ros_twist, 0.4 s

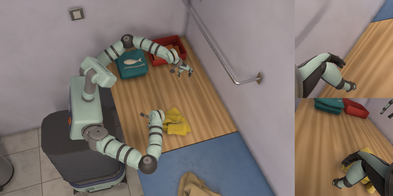R 437 -107 849, -39 -6 -92, 62 72 -31, 48, tips 13 9 105, 18 70 105, 3 70 105. L 719 137 957, 0 0 -100, -99 13 0, 56, tips 13 -5 105, 18 -74 105, 4 -74 105. Base. Camera 249 -884 2265, 12 56 -82, 98 -22 0

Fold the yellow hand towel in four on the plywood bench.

right_twist: {linear: {x: -0.007, y: 0.007, z: -0.015}, angular: {x: -0.02, y: 0.04, z: 0.01}}
right_gripper: {position: 0.048}
right_thumb: {thumb_x: 0.000, thumb_y: 0.000, thumb_z: 0.000}
right_index: {index_x: 0.000, index_y: 0.000, index_z: 0.000}
right_middle: {middle_x: 0.000, middle_y: 0.000, middle_z: 0.000}
left_twist: {linear: {x: 0.000, y: 0.001, z: 0.000}, angular: {x: 0.00, y: 0.00, z: 0.00}}
left_gripper: {position: 0.056}
left_thumb: {thumb_x: 0.000, thumb_y: 0.000, thumb_z: 0.000}
left_index: {index_x: 0.000, index_y: 0.000, index_z: 0.000}
left_middle: {middle_x: 0.000, middle_y: 0.000, middle_z: 0.000}
cmd_vel: {linear: {x: 0.000, y: 0.000}, angular: {z: 0.000}}
